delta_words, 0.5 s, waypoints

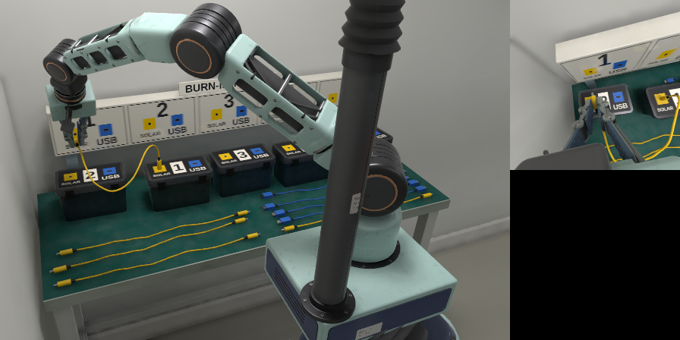R -424 559 1046, -22 86 46, 90 0 43, 11. Camera 795, 2 52 85, 100 -4 0

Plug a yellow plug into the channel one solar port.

R left 9 down 21 away 31 cw 4 close 11
